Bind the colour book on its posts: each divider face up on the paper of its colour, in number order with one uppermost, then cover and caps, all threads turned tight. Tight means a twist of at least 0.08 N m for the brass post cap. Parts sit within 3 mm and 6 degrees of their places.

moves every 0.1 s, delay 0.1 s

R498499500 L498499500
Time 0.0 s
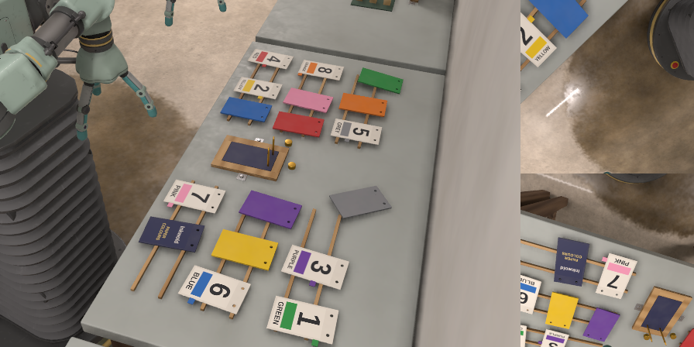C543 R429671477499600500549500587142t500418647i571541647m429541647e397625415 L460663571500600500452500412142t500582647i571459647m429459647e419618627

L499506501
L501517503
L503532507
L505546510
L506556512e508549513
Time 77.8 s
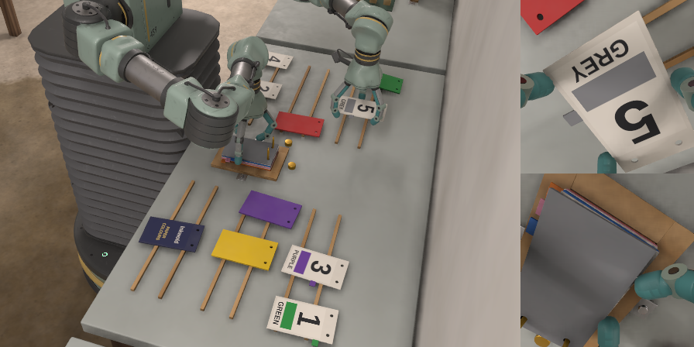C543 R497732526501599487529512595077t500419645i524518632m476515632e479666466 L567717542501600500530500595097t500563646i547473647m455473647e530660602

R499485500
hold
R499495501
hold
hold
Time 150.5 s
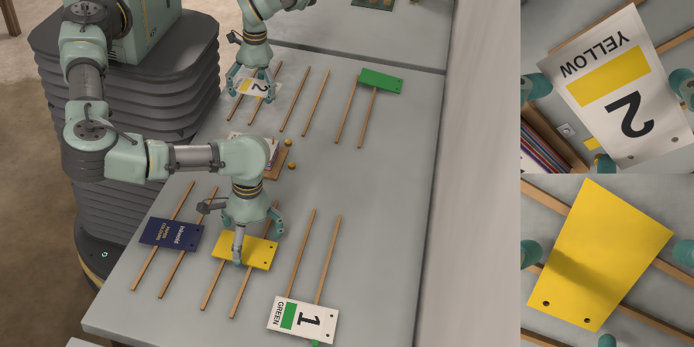C543 R498734447500600500529500596110t500437646i555532647m445532647e429660436 L501717562500600500530500595099t500561646i548472646m452472647e532673623

Rt500501500i499499500m501500500
R499500501t500499501i493496500m506496500
Rt500501501i491495500m508495500
Rt500504501i491495500m510494500
Rt500507500i491495500m508495500
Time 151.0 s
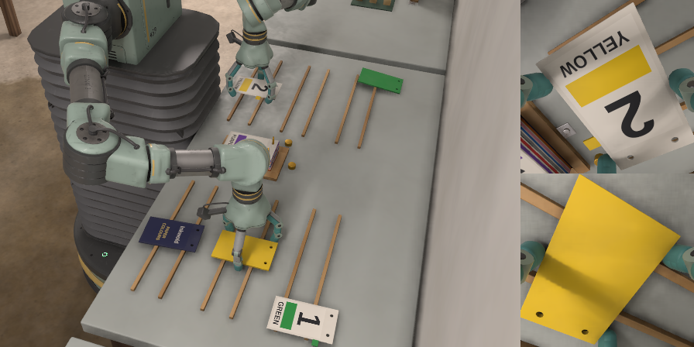C543 R498736447500600500529500596099t500438647i548528647m452528647e429661436 L501717562500600500530500595099t500561646i548472646m452472647e532673623

Ri493495500m505496500
Rt500505500i495495500m501497500
Rt500504500i497496500m499498500
Rt500503500i498496500m498498500
Ri499497500
R500498501t500503500
R500495502t500503500i499498500m499499500
R500486510
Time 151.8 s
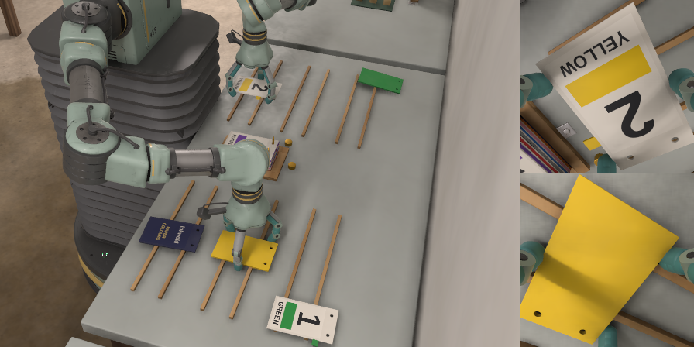C543 R498736447500600500529500596096t500438647i546527647m455527647e429661436 L501717562500600500530500595099t500561646i548472646m452472647e532673623

R500475520
R500469538t500502500e508487501
R499468554e517487504
R500469566
R500470570
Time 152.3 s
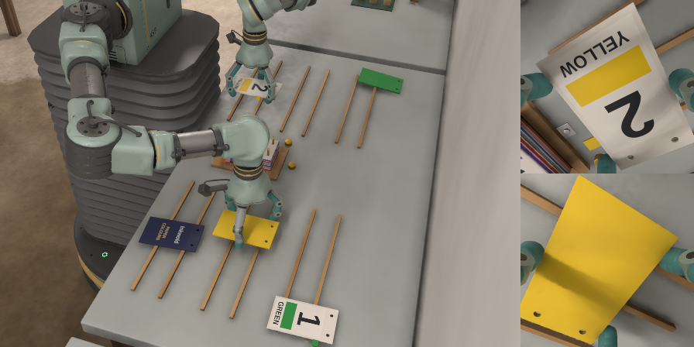C543 R498728458501600500529500596096t500437646i546527647m455527647e431658436 L500717562500600500530500595099t500561646i548472646m452472647e532673623

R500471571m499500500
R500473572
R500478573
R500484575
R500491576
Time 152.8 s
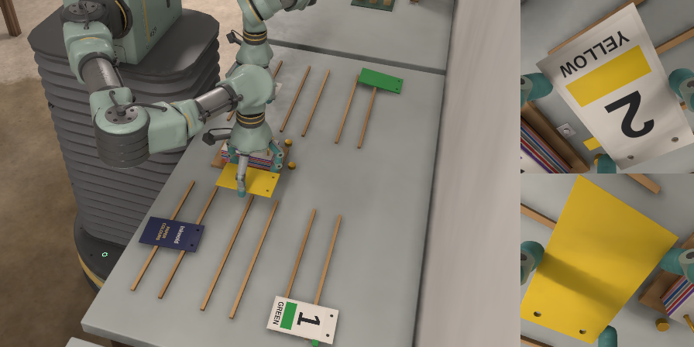C543 R499718486501600500529500596096t500438646i546527647m454527647e443655440 L501717562500600500530500595099t500561646i548472646m452472647e532673623

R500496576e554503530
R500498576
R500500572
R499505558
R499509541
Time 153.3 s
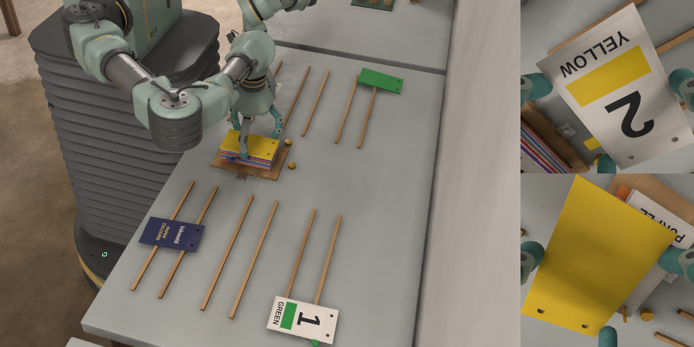C543 R500717517501600499529501596095t500439647i545526647m454527647e468656455 L501717562500600500530500595099t500561646i548472646m452472647e532673622

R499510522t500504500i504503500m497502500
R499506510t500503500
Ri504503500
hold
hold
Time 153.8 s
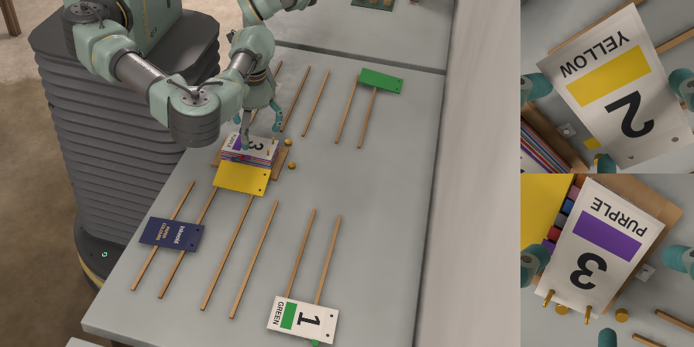C543 R500720522500600500529500596098t500442647i549528647m451529647e472659458 L501717562500600500530500595099t500561646i548472646m452472647e532673622

R496493491499500500500t500497500i504502500m496502500
R493488479497500501500t500488500i511506500m489506500
R488487461495500501500t500480500i517510500m482510500
R485491447494500502500t500482501i518510500m482510500
R482497437493500502500
R481503433493500502500t500494499
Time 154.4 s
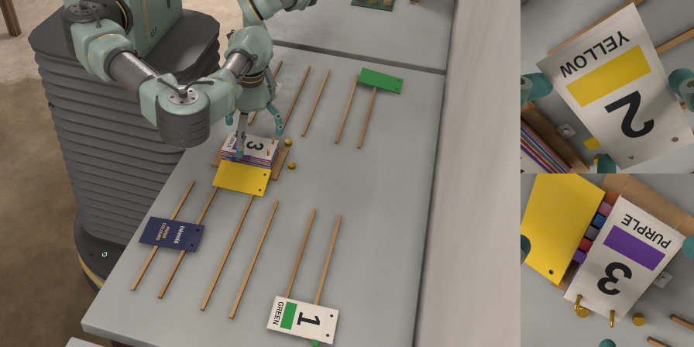C543 R497717510499600495529505596142t500421647i569540647m431540647e462654450 L501717563500600500530500595099t500561646i548472646m452472647e532673622

R481513435492500502500t500496499m499500500
R482522440492500502500t500498500
R485524452493500502500
R489521464495500502500t500501500
R493513479
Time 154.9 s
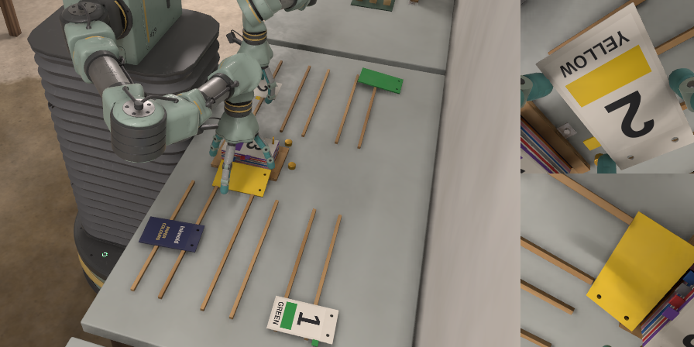C543 R490723486496599486529514595142t500417647i571541647m429541647e447655441 L500717562500600500530500595099t500561646i548472646m452472647e532673622

hold
R498501497499500500500
hold
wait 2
Rt500502500i507504496m493504496
hold
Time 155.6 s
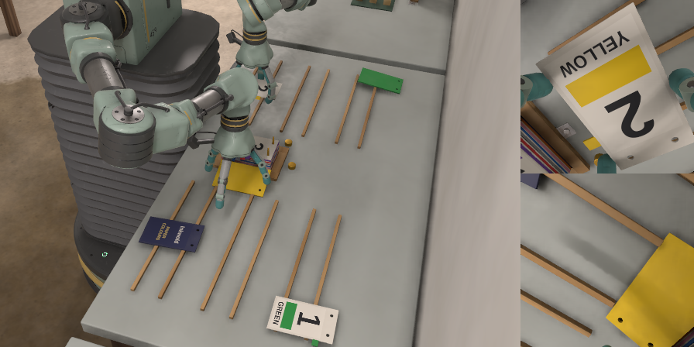C543 R488726482495599484529516594142t500418647i571541647m429541647e445655440 L501717562500600500530500595099t500561646i548472646m452472647e532673622

hold
hold
Rm499501499
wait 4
R503506506500499500500
R506513510500498500500
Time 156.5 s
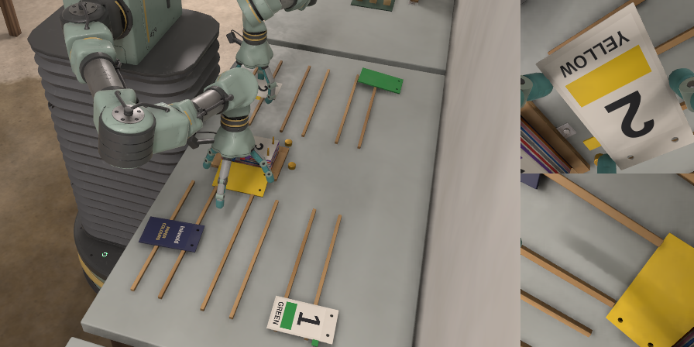C543 R488726482495599484529516594142t500420647i578545643m422545643e445655440 L501717562500600500530500595099t500561646i548472646m452472647e532673622

R506519511
R504519508e511510506
R501516504
R499511502
R499508501
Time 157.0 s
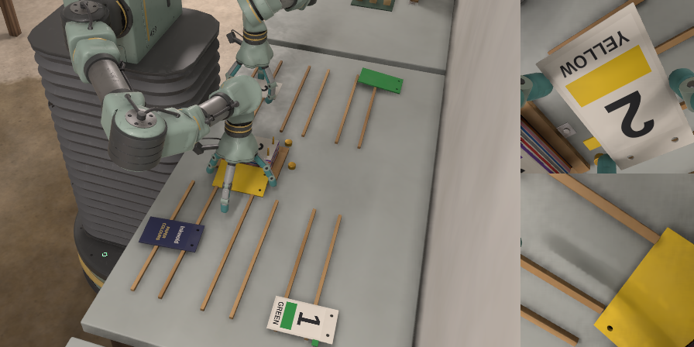C543 R490733485495599484527517595142t500420647i578545643m422545643e448659442 L501717562500600500530500595099t500561646i548472646m452472647e532672623

hold
R500502501
hold
R499499501
hold
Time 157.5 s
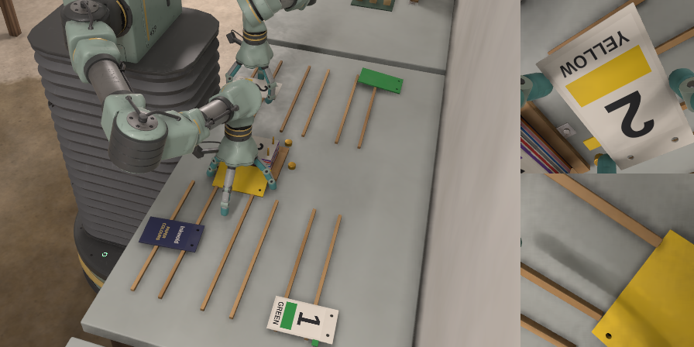C543 R490734485496599484527516595142t500420647i578545643m422545643e448660442 L501717562500600500530500595099t500561646i548472646m452472647e532672623

hold
Ri494497502m507496503
hold
Ri494497502m507496502
Ri494496501m506497501
Ri494496501m506497501
Ri493496501m507496501
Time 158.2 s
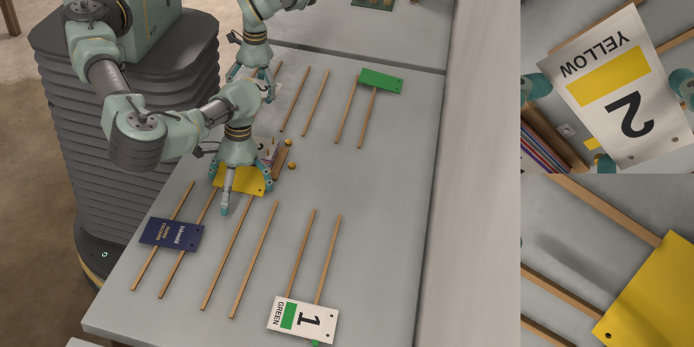C543 R490734485496599484527516595142t500420647i570540645m430540645e448660442 L501717562500600500530500595099t500561646i548472646m452472647e532672623

Ri490495502m510495502
Ri486494504m513495503
Ri481492504m517495503
Ri480493504m521496504
Ri479494504m522497504
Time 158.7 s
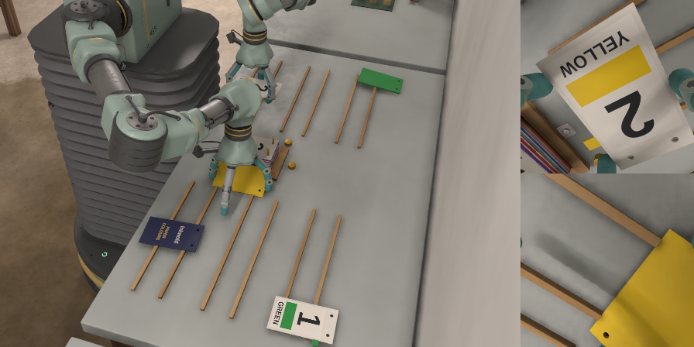C543 R490734485496599484527516595142t500420647i569538645m432537645e448660442 L501717562500600500530500595099t500561646i548472646m452472647e532672623

hold
hold
R499497501
R499494501
R499491501499499500500
R499489501498499500500
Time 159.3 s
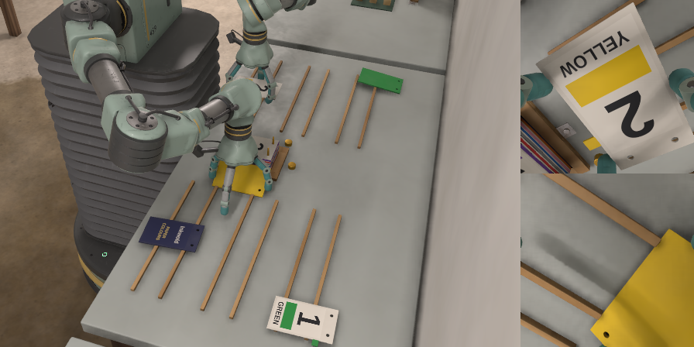C543 R490734485496599484527517595142t500420647i569538645m432537645e448660442 L501717562500600500530500595099t500561646i548472646m452472647e532672623

R499490499496500501500
R499492496493500501500
R497495490490500503500
R495498485488500503500
R493499479487500504500
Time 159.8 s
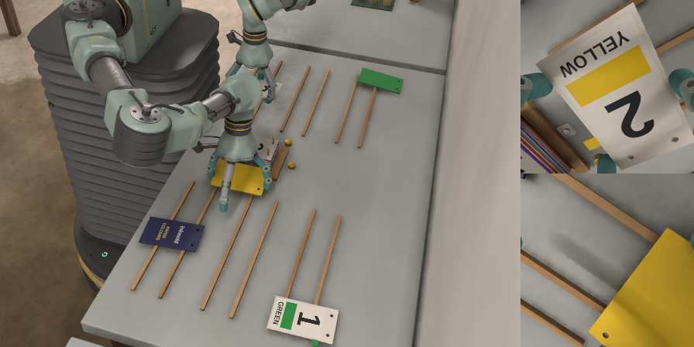C543 R489731482493597475526526593141t500420647i569537645m432537645e451657443 L501717562500600500530500595099t500561646i548472646m452472647e532672623

R491501474487500503500
R490501472490500503500
R491501473493500502500
R493500480496500501500
hold
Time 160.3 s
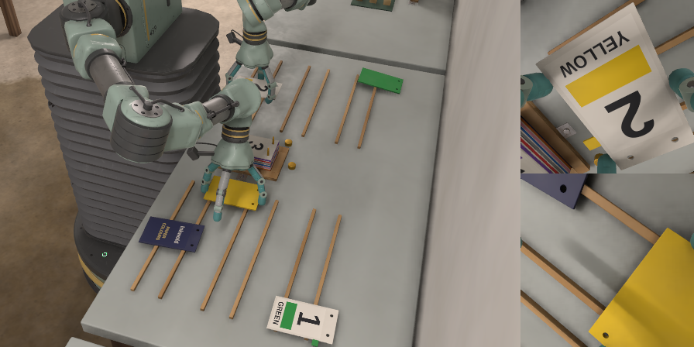C543 R486732472490592463525538589141t500420647i569537645m432537645e449654442 L501717562500600500530500595099t500561646i548472646m452472647e532672623

hold
hold
hold
Ri506504499m494504499
Ri510506496m490506496
Ri513508494m487507494
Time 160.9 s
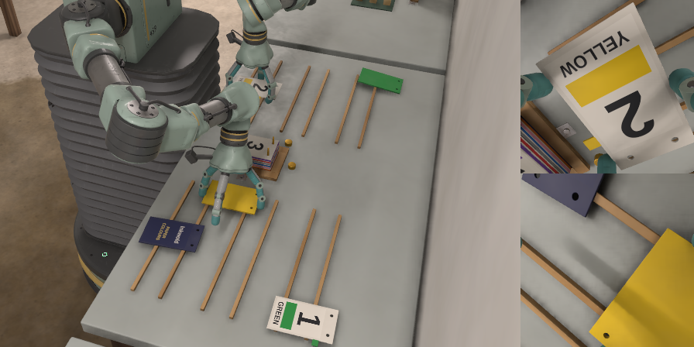C543 R486732471490592463525539589142t500420647i573540644m428540645e449654442 L501717562500600500530500595099t500561646i548472646m452472647e532672623

Ri510506495m490506495
Ri503503499m496503499
Ri498501502m501501502
hold
Ri497499502m503499502
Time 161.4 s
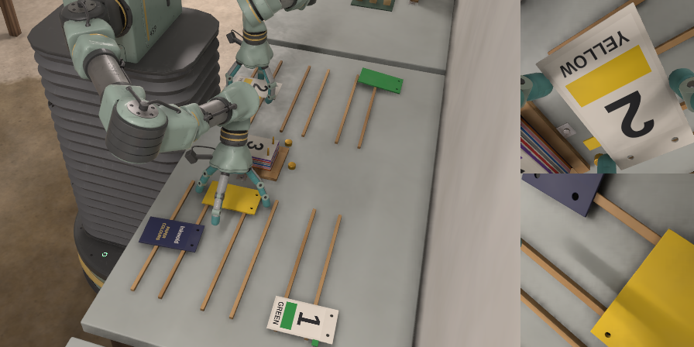C543 R486732471490592463525539589142t500420647i581546641m419546641e449654442 L501717562500600500530500595099t500561646i548472646m452472647e532672623

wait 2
R501492505502500499500
R503486510505500498500
R505485517511500497500
R506489522516500496500
R507494524520500495500
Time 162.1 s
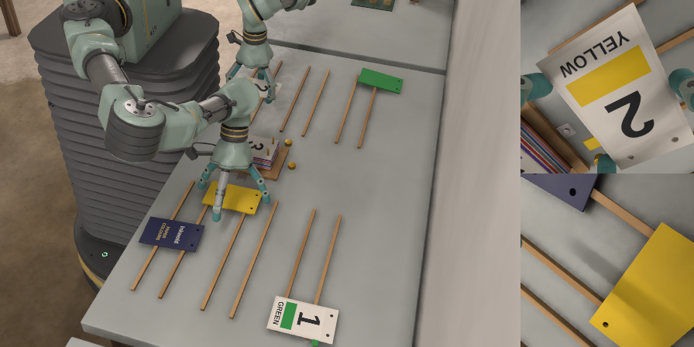C543 R487729474492595469526532591142t500420647i579545642m422545643e447654441 L501717562500600500530500595099t500561646i548472646m452472647e532672623

R508497525522500494500
R508498523521500494500
R508499521519500494500
R505499516514500496500
hold
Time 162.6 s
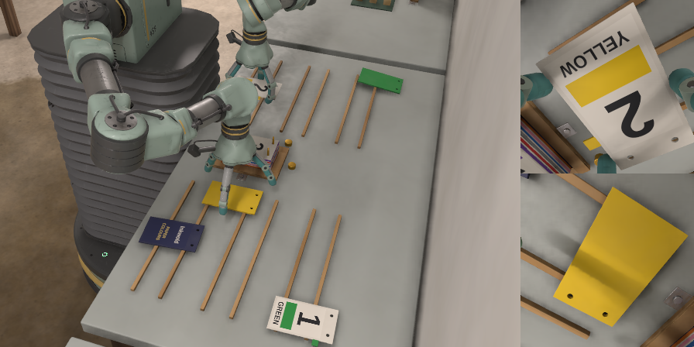C543 R490729483499600495527505596142t500420647i579545642m422545643e440659439 L501717562500600500530500595099t500561646i548472646m452472647e532672623

hold
R500498502
hold
hold
R500506502t500506500i485492504m515492504
R500514504t500507502i488494506m511494506e507505503
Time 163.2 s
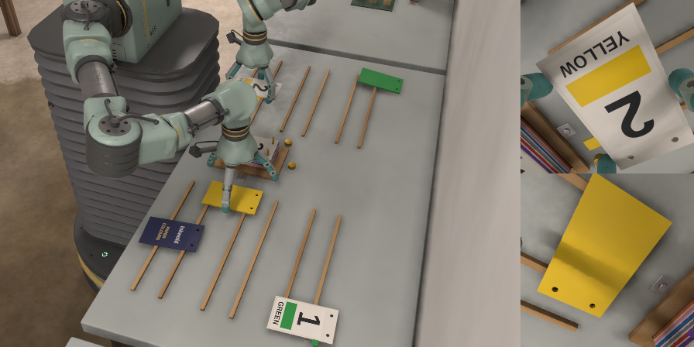C543 R491728485500600500527500596142t500420647i578545643m422545643e439659438 L501717562500600500530500595099t500561646i548472646m452472647e532672623

R500520504t500511504i477487508m522487508
R499521503t500500499i494497500m505497500
R500515502t500502498i499500498m505497498
R499509501t500496497i503502497m496503496
R499504501t500500499i500500499m499501498
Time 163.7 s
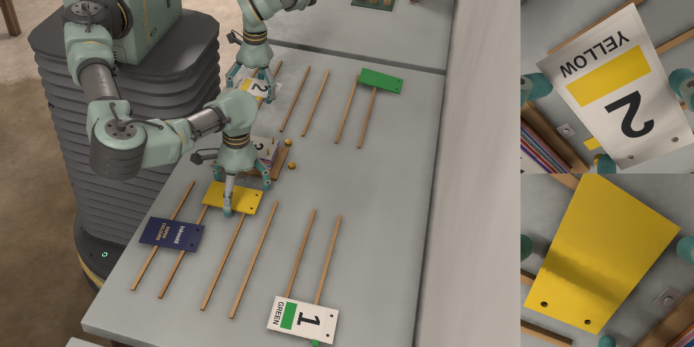C543 R491736485500600500527500596126t500428647i562536647m440535648e440662439 L501717562500600500530500595099t500561646i548472646m452472647e532673622

Rt500503501i494496501m505497501
Rt500516502i480488502m521488502
Rt500502500i501500500m499500500
Ri504502499m494503499
Rt500493498i509505498m489506498
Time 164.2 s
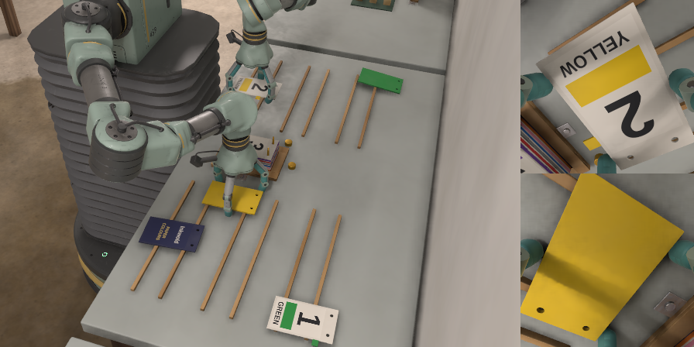C543 R491736486500600500527500596111t500434648i555532648m446531648e440663439 L500717562500600500530500595099t500561646i548472646m452472647e532673622

Rt500505499i494497499m506497499
Rt500510500i491495500
R499498500t500508500i491495500m509495500
Rt500503500i496498500m504498500
Rt500499500i497498500
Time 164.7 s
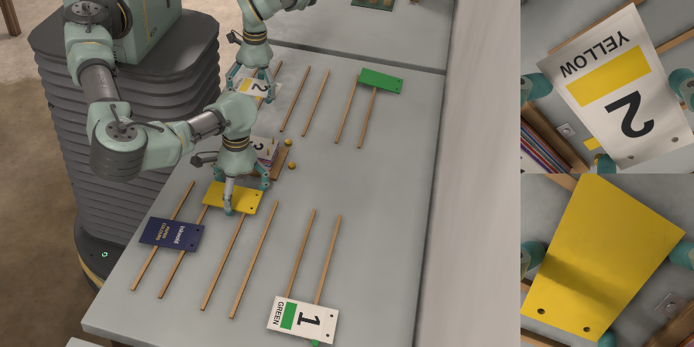C543 R491736485500600500527500596105t500439647i553530647m448530647e440663439 L501717562500600500530500595099t500561646i548472646m452472647e532673622

Rt500497500i497498500m502498500
Rt500504500i491495500m509495500
Rt500506500i491494500m509495500
Rt500507500i491495500m509495499
Rt500507500i494495500m505495499
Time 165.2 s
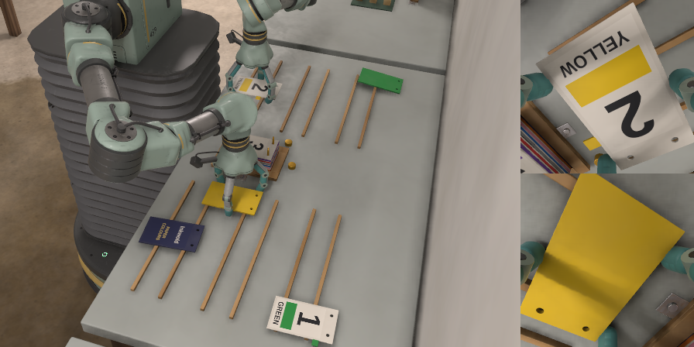C543 R491736485500600500527500596095t500439647i545527647m456527647e440663439 L501717562500600500530500595099t500561646i548472646m452472647e532673622

Rt500506500i498497500m501496500
Rt500504500i500497500m498497500
Ri501498500
Rt500503500m498498500
R500497502i502499500m499499500
R500488503m499499500
R500477505
R501466507
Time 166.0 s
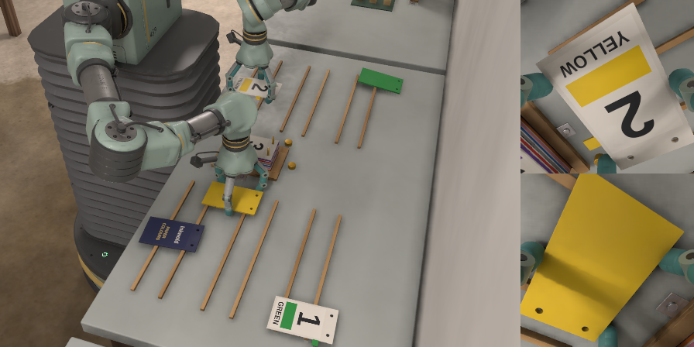C543 R491735485500600500527500596095t500438646i545528647m455527647e440662439 L501717562500600500530500595099t500561646i548472646m452472647e532673622

R502460510t500503500m499499500
R503458516
R504459522
R506467530
R508477536500501501500
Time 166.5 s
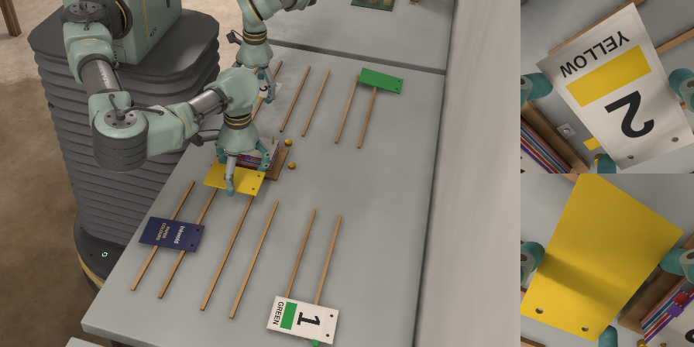C543 R493721490501600500527500596096t500438646i546528647m455527647e445655440 L501717562500600500530500595099t500561646i548472646m452472647e532673623

R510487542
R510494545
R511497546
R511498546e542502528
R511499546e541502530
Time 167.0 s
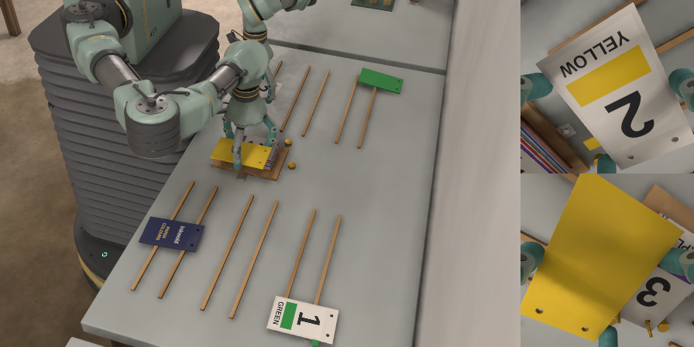C543 R496716504500600500528500596096t500438646i546528647m455527647e457654447 L501717562500600500530500595099t500561646i548472646m452472647e532673622

R510501545e537502528
R508506538501500500500e531508527
R506510529
R503509518
hold
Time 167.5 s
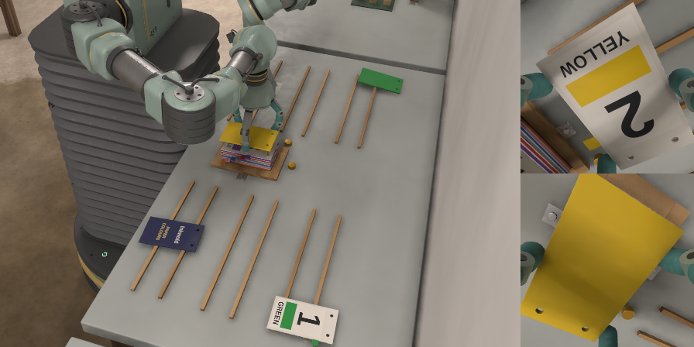C543 R501719521499600500528500596096t500438646i546528647m455527647e472657458 L501717563500600500530500595099t500561646i548472646m452472647e532672622

R500501504500500499500
hold
hold
R499499500
R499500500
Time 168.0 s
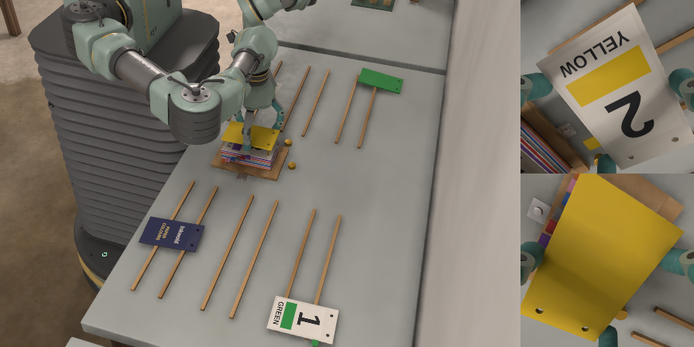C543 R501720522500600501528499596096t500438646i546528647m455527647e472657458 L501717562500600500530500595099t500561646i548472646m452472647e532672622

R499501500
R499503500
R499504500
R499506500
R499508500
R499508500
